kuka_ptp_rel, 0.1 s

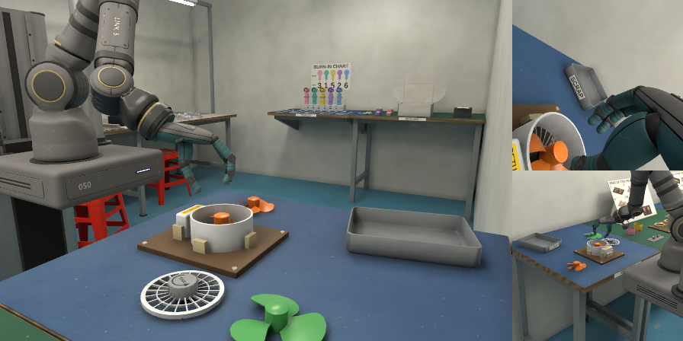R joints -38 29 -58 132 -62 -53 35, 486 -22 907, 35 -1 -94, 79 54 29, 37, tips 13 15 105, 20 64 105, 5 64 105. Torso joints 542. Base. Camera 853 -492 1064, -50 84 -23, 86 51 -1

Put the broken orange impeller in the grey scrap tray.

PTP_REL {A1 1.16, A2 1.60, A3 0.87, A4 -2.75, A5 -4.09, A6 0.79, A7 4.91}
GRIP(36.7)
